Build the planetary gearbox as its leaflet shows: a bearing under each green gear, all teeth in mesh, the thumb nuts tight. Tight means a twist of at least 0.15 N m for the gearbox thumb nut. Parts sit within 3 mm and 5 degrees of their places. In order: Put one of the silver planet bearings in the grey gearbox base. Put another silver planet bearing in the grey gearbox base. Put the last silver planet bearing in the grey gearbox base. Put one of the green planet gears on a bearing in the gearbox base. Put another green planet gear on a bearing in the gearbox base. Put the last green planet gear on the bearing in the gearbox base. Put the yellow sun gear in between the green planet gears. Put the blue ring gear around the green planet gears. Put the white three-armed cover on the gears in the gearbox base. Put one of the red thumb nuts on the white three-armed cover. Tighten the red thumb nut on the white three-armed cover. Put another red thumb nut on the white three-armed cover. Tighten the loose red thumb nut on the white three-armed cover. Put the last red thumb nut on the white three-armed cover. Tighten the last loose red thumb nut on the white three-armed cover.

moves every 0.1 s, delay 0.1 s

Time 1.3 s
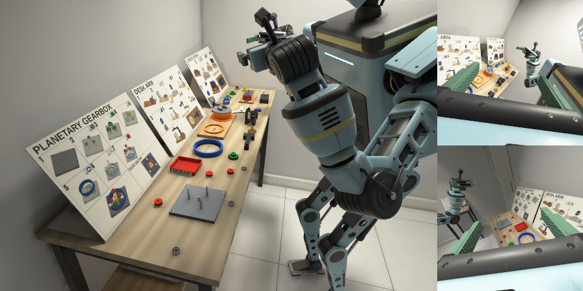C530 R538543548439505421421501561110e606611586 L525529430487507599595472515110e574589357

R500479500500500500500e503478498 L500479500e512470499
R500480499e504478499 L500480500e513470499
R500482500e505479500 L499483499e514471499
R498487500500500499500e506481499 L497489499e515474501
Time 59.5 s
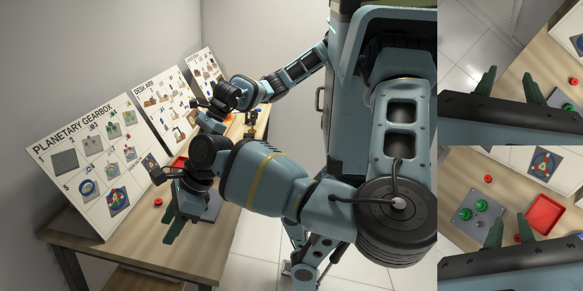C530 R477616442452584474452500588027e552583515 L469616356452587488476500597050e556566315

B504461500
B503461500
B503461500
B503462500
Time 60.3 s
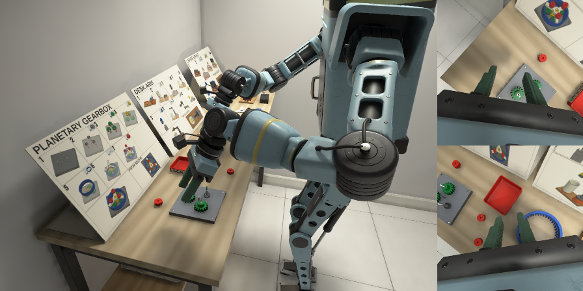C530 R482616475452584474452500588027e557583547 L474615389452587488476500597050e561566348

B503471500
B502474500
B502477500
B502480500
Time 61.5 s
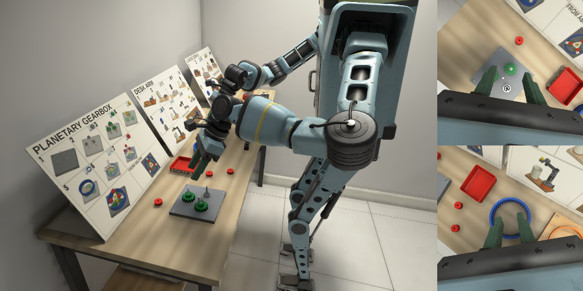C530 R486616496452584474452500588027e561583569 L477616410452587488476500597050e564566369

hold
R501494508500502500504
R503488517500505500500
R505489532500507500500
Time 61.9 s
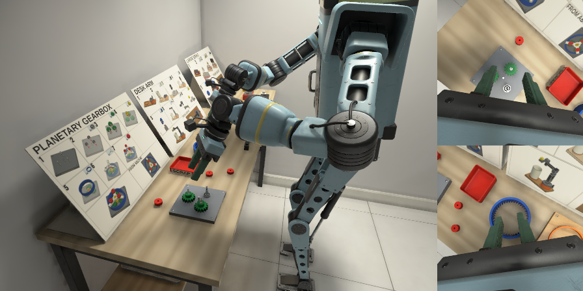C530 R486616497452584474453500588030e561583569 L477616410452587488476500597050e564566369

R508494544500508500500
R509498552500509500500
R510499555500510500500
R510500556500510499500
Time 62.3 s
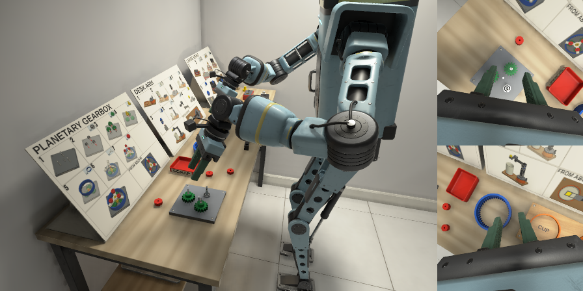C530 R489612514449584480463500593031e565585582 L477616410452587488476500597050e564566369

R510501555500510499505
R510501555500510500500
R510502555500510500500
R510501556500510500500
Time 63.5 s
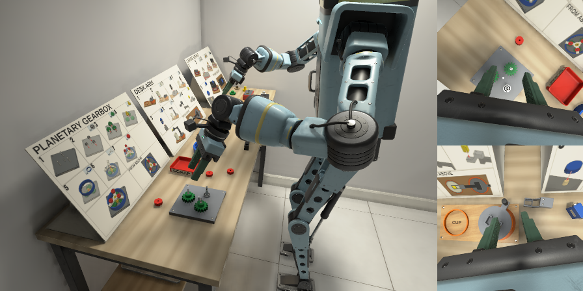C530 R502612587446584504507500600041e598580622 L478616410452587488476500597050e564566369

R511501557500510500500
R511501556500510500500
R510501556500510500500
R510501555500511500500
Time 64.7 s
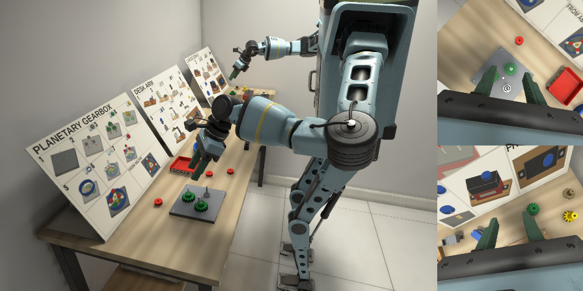C530 R515613659453584527551500586045e617564636 L478615410452587488476500597050e564566369

R506535527501510500500
R504534514500507500500
R502524507500504500500
R501512502501502500500
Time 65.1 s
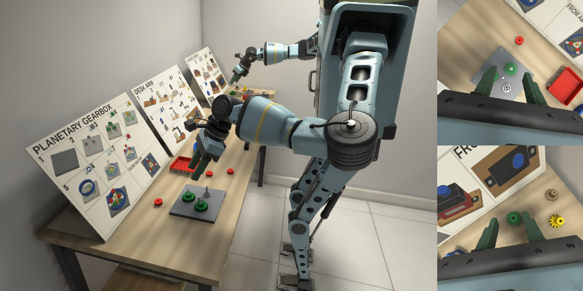C530 R518625672457584533562500578045e615568634 L477616410452587488476500597050e564566369

R500505500
hold
hold
R497507501500500500490
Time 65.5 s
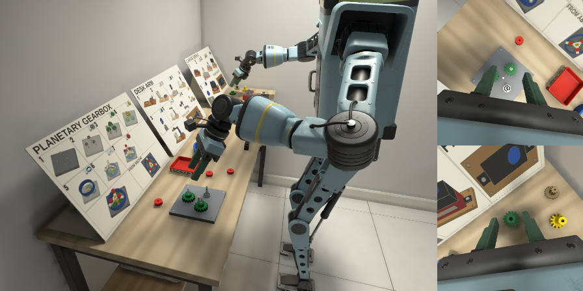C530 R518629673458584535563500577045e614570633 L477615410452587488476500597050e564566369

R494515502500500500485
R494518502
R496517502
R498515502500501501500
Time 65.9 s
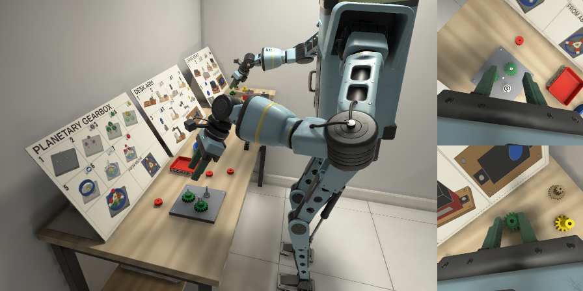C530 R516634674458584535563500577030e611572631 L477616410452587488476500597050e564566369

R499513501
R500507500500500500500
hold
hold
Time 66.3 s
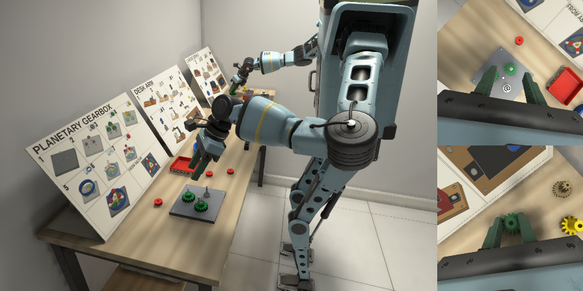C530 R516639674458584535564500577030e609575629 L478616410452587488476500597050e564566369

R500500500500500500478
hold
hold
hold
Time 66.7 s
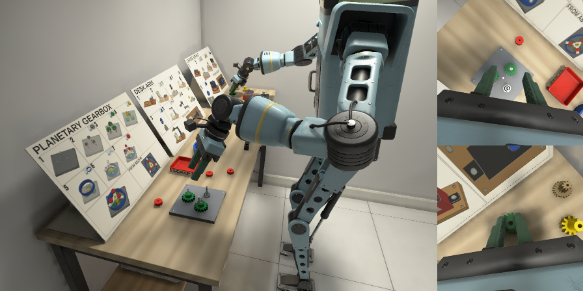C530 R516639674458584535564500577020e609575629 L477616410452587488476500597050e564566369

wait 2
R500492500
R500482500
R500470500
R500462500
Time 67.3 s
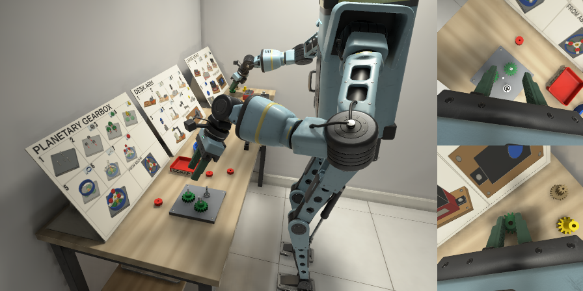C530 R516634674458584535564500577020e610573630 L477615410452587488476500597050e564566369

R500457501
R500460501
R500469500
R500479500
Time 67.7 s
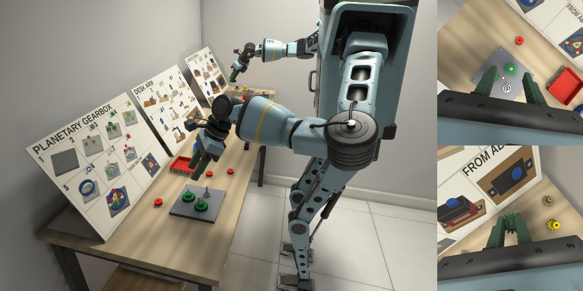C530 R516616674458584535564500577020e613567634 L478615410452587488476500597050e564566369

R500490500
R500497500
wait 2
B500501500
B500504500
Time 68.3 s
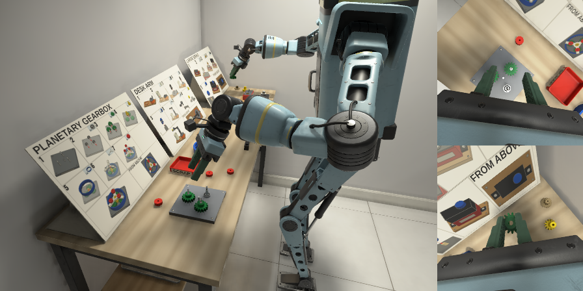C530 R516613674458584535564500577020e613564636 L477616410452587488476500597050e564566369

B500508500
B500513500
B500517500
B500520500
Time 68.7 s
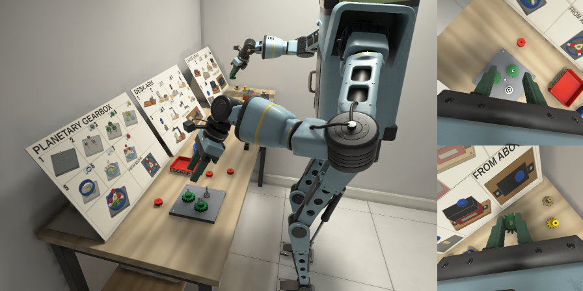C530 R515613671458584535564500577020e613564633 L477615407452587488476500597050e564566366

B500523500
B500527500
B500530500
B500533500
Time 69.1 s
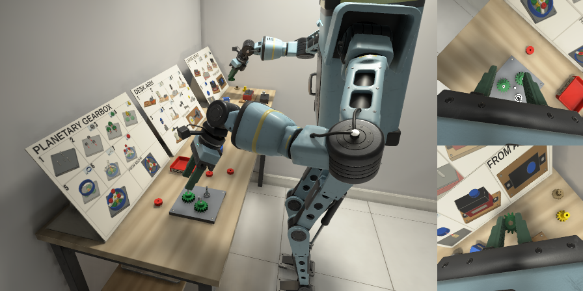C530 R513613662458584535564500577020e610564623 L474615398452587488476500597050e561566356

B500535500
B500536500
B501537500
B501538500
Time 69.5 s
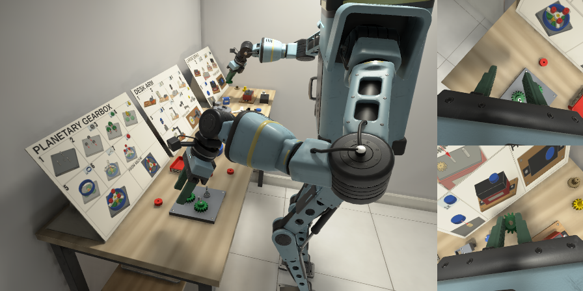C530 R509613647458584535564500577020e606564609 L470616383452587488476500597050e557566342

B500539500
B500539500
B500537500
B500536500
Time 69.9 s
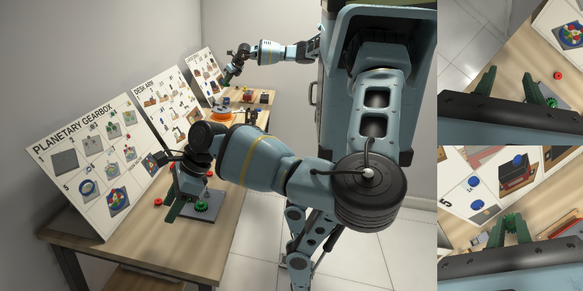C530 R504613631458584535564500577020e602564593 L466616367452587488476500597050e553566326

B500535500
B500533500
B500530500
B500528499
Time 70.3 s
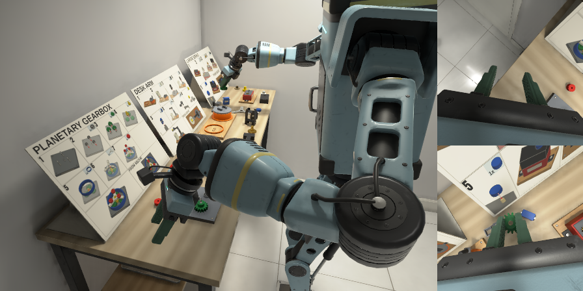C530 R501613617458584535564500577020e598564578 L462616353452587488476500597050e549566311

B500525499
B500521500
B500517501
B500513500
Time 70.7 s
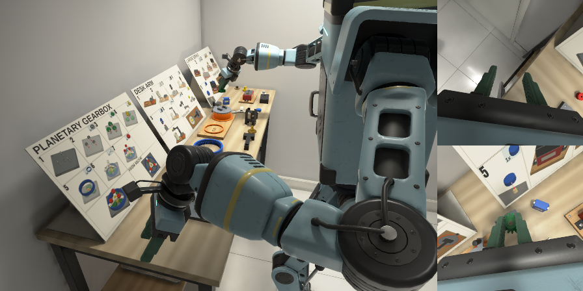C530 R498612606458584535564500577020e596564568 L459616342452587488476500597050e546566301

B500509500
hold
hold
hold
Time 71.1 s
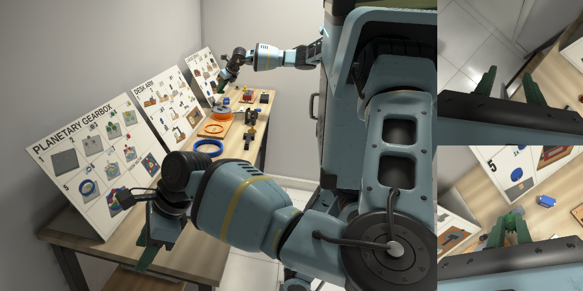C530 R497612602458584535564500577020e594564564 L458616338452587488476500597050e545566297

hold
hold
hold
R499494493500498500500
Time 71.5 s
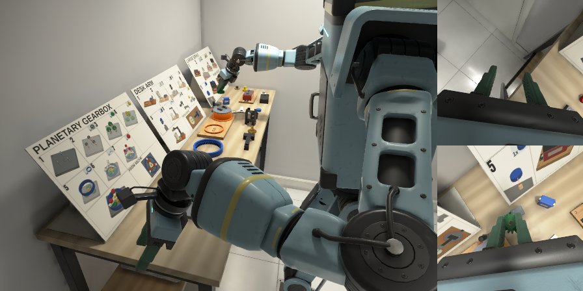C530 R497613602458584535564500577020e594564564 L458616339452587488476500597050e545566297

R499489484500495500500
R498489469500493500500
R497493455500492500500
R496497447500490500500
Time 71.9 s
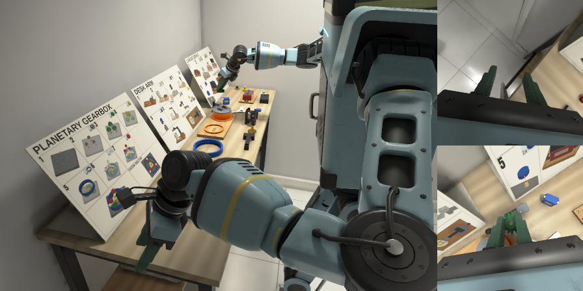C530 R496609595456584532559500581020e597563565 L458615339452587488476500597050e545566297

R496499446499490500500
R496500445499490500500
R496501444500489500500
R495501444500489500500
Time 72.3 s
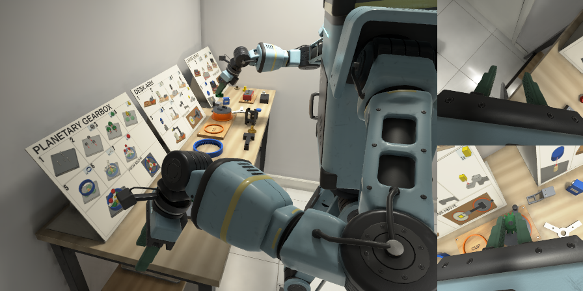C530 R495608572452584526547500588020e598565564 L458616338452587488476500597050e545566297

R495500444499490500500
R496500444500490500500
R496501444500490500500
R496501444500489500500
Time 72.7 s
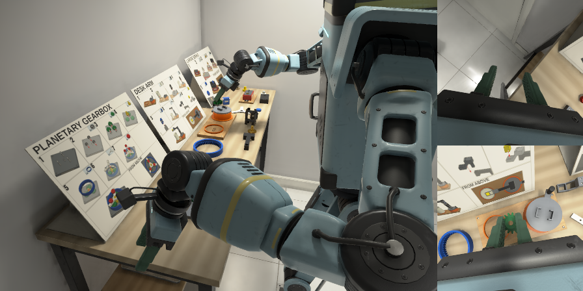C530 R493609548448584518533500594020e595570561 L458616338452587488476500597050e545566297

R496500444500489500500
R496500445500490500500
R496500445499490500500
R496500444499489500500
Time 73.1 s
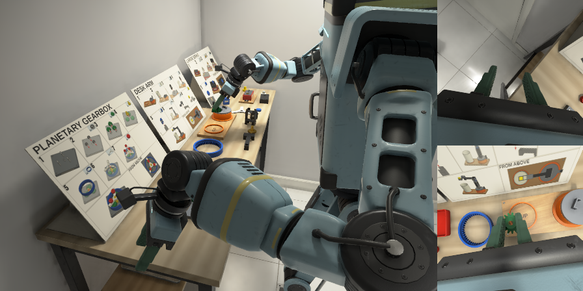C530 R492609524446584510518500598020e587577555 L458616338452587488476500597050e545566297

R496500444500489500500
R496500444500490500500
R496500444500490500500
R497500444500490500500
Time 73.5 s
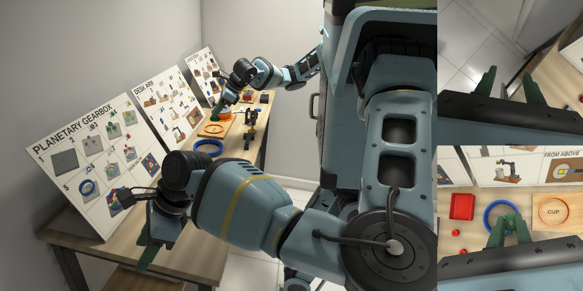C530 R490609500445584501502500600020e578583546 L458616338452587488476500597050e545566297

R497501444500490500500
R496501445500489500500
R496500445500489500500
R497500444500490500500
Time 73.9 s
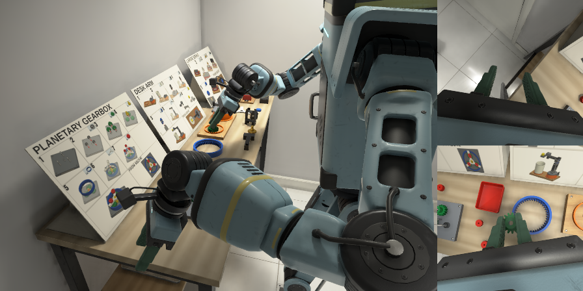C530 R489610476446584493487500599020e567588534 L458616338452587488476500597050e545566297

R497500444499490500500
R497500444499490500500
R497500445500489500500
R497500445500489501500
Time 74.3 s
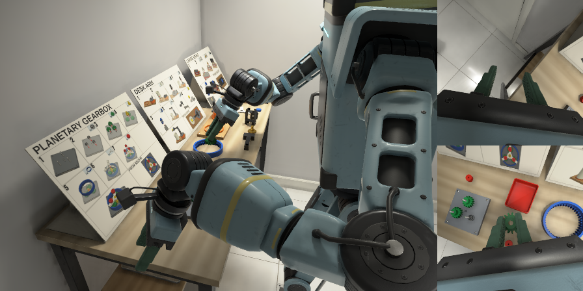C530 R488610452448584485472500596020e557590520 L458616338452587488476500597050e545566297

R497500445500490501500e479494467
R498502448500490500500e476487474
R498504454500490500500e479487477
R499512466499491500500
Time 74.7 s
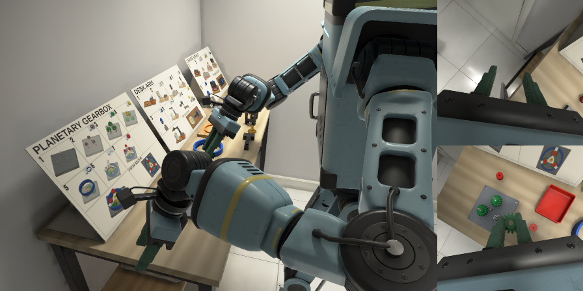C530 R486610428450584477458499591020e547587506 L458615338452587488476500597050e545566297

R500518477499493500500
R500523487500494500500
R500524491500495500500
R499522493499496500500
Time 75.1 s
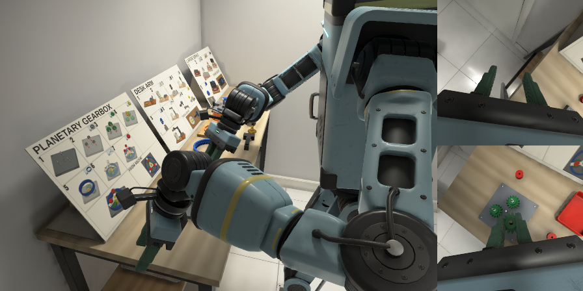C530 R486617417453584472448499585020e545587500 L458616338452587488476500597050e545566297

R500519495500496500500
R500511498500498500500
hold
hold
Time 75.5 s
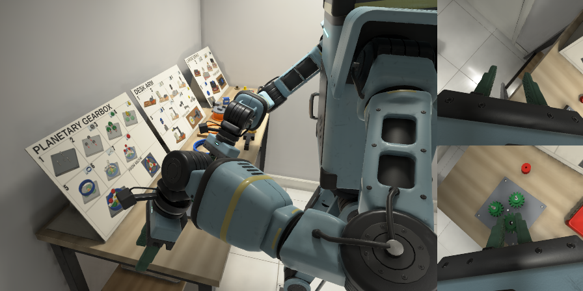C530 R486625415455584469443500582020e547589499 L458616338452587488476500597050e545566297

hold
R500504500
R500508499500499500500
R500510499
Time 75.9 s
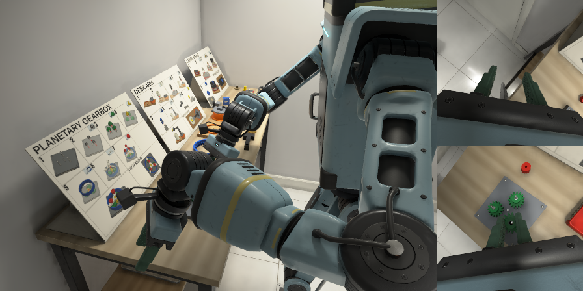C530 R486626415455584469443500582020e547589499 L458616338452587488476500597050e545566297

R500510500
R500511500
R500510500
R500506500
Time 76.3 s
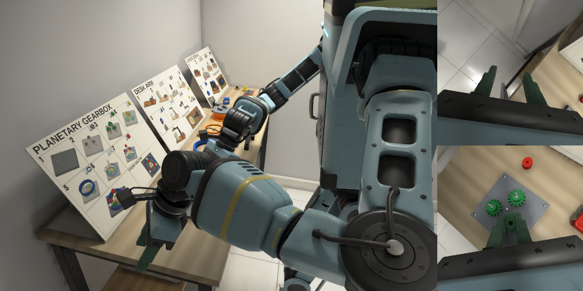C530 R486631415455584469443500582020e548590498 L458616338452587488476500597050e545566297

hold
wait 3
R500501500
R500503500
R500504500
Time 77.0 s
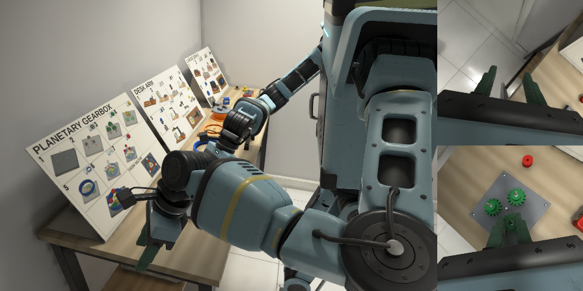C530 R486632415455584469443500582020e549590498 L458616338452587488476500597050e545566297

R500503500
R500503500
R500504500
R500505500
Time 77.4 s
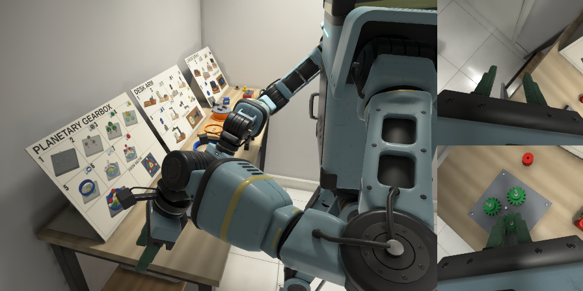C530 R486634415455584469443500582020e549591498 L458616338452587488476500597050e545566297

R500505500
R500505500
R500506499
R500505499
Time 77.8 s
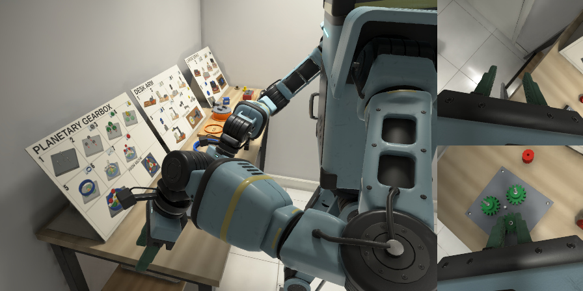C530 R486636415455584469443500582020e550591498 L458616338452587488476500597050e545566297

R501503500
hold
R500501500500500499500
hold
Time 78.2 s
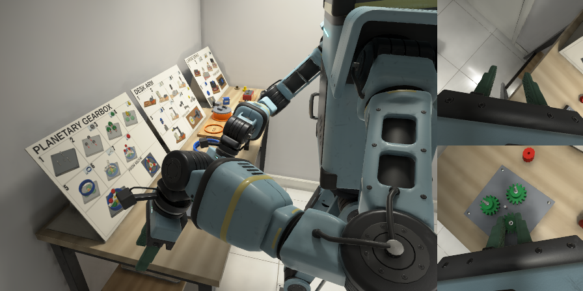C530 R486637415455584469443500582020e550592498 L458615338452587488476500597050e545566297

hold
R500501500500500500514
R500501500500500500508
hold
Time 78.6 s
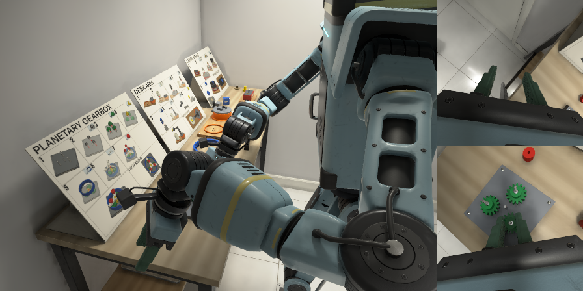C530 R486637415456584469443500582028e550592498 L458616338452587488476500597050e545566297

R500500500
R500499500
R500494500
R500486501
R500476501
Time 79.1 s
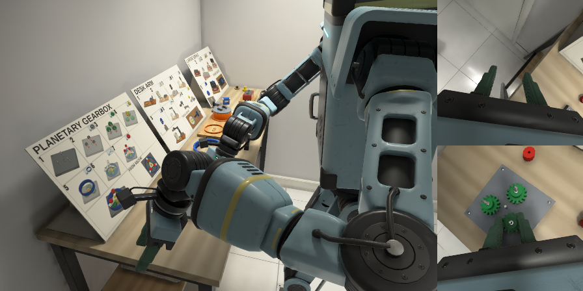C530 R486636415456584469443500582028e550592498 L458616338452587488476500597050e545566297

R500469500
R500466499
R500468499
R499475500
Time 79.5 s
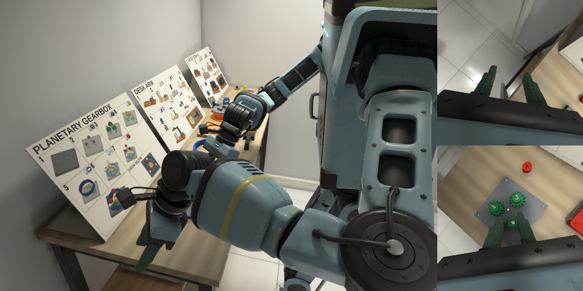C530 R486624415456584469443500582028e547588499 L458615338452587488476500597050e545566297

R500484500
R500492500
hold
hold
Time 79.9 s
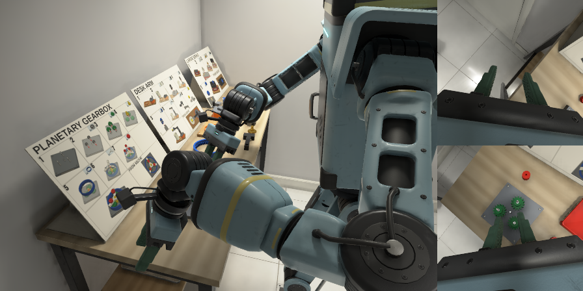C530 R486616415456584469443500582028e544586499 L458616338452587488476500597050e545566297

hold
B500499500
B500496500
B500491500
B500487500
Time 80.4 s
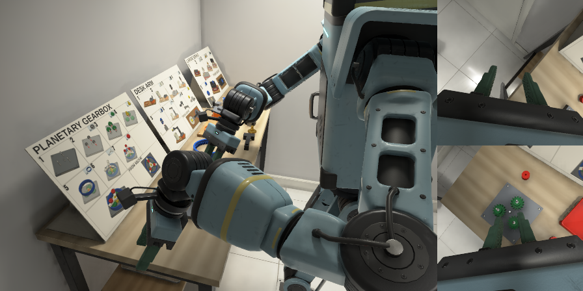C530 R486616415456584469443500582028e544586499 L459616339452587488476500597050e545566297

B500483500
B500479500
B501475499
B501472499
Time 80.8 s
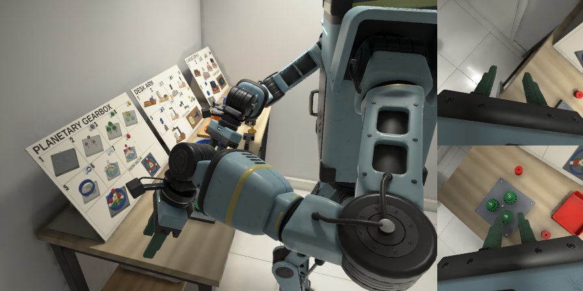C530 R488616423456584469443500582028e546586506 L461616347452587488476500597050e547566304

B500469500
B500466500
B500465500
B501463499
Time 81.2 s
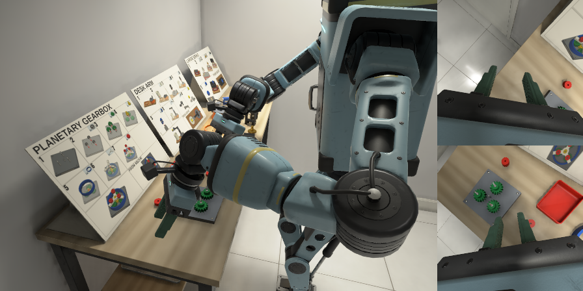C530 R492616437456584469443500582028e549586519 L464616361452587488476500597050e550566317

B501462499
B501462500
B500462500
B500463500
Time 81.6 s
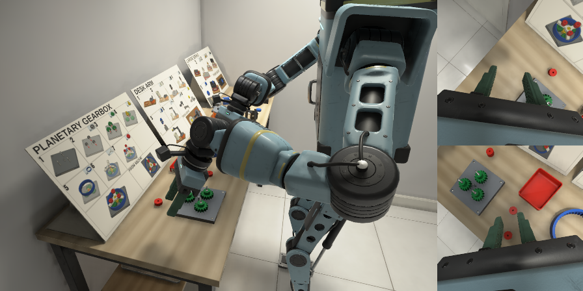C530 R495616453456584469443500582028e553586535 L467616377452587488476500597050e554566333

B500464499
B501465499
B501467500
B501470500
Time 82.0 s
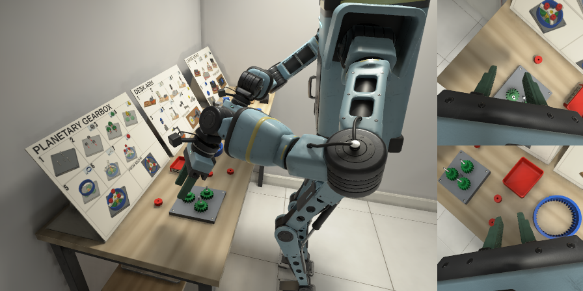C530 R499616468455584469443500582028e557586550 L471615392452587488476500597050e557566348

B500473500
B500476499
B500480500
R500500500 B500484500
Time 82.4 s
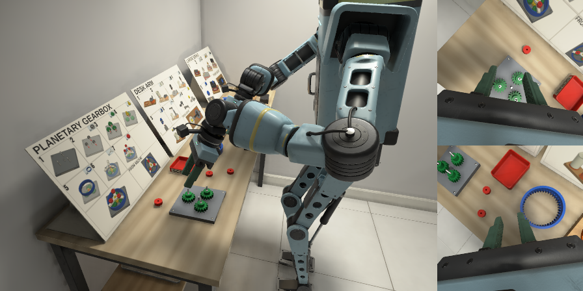C530 R502616479455584469443500582028e560586562 L474615403452587488476500597050e560566360

B500488500
B500493500
hold
hold
